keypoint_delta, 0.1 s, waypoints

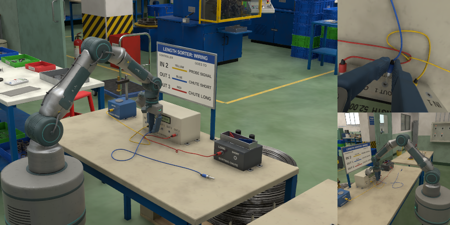R -79 863 2277, 0 100 0, -67 0 74, 11. Base. Camera 1735, 0 32 95, 100 -1 0

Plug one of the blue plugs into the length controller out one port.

R509500507493501511508500495 B500500500
